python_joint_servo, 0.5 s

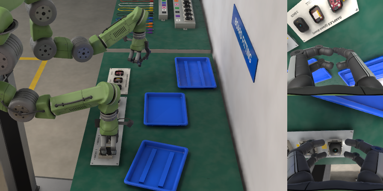R joints -6 -41 90 58 129 135 -140, 421 -165 847, 0 0 -100, 8 -100 0, 45, tips 18 -31 130, 18 30 130, -18 30 130, -18 -30 131. L joints 29 -5 66 56 107 162 -36, 463 413 900, 0 0 -100, 41 91 0, 0, tips 0 0 147, 18 -11 108, -18 -11 108, -18 12 108. Torso joints 672. Base. Camera 687 -1335 1883, -10 83 -55, 99 11 0
right.servo_j([-0.096, -0.722, 1.563, 1.018, 2.257, 2.363, -2.440])
right.gripper.move(0.045)
right.move_thumb(0.018, -0.031, 0.130)
right.move_index(0.018, 0.030, 0.130)
right.move_middle(-0.018, 0.030, 0.130)
right.move_ring(-0.018, -0.030, 0.131)
left.servo_j([0.512, -0.085, 1.157, 0.985, 1.876, 2.829, -0.630])
left.gripper.move(0.000)
left.move_thumb(0.000, 0.000, 0.147)
left.move_index(0.018, -0.011, 0.108)
left.move_middle(-0.018, -0.011, 0.108)
left.move_ring(-0.018, 0.012, 0.108)
torso.move(0.672)
base.move(0.000, 0.000, 0.000)

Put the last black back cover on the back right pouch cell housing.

right.servo_j([-0.093, -0.746, 1.527, 1.146, 2.196, 2.424, -2.089])
right.gripper.move(0.052)
right.move_thumb(0.018, -0.034, 0.133)
right.move_index(0.018, 0.034, 0.133)
right.move_middle(-0.018, 0.034, 0.133)
right.move_ring(-0.018, -0.034, 0.134)
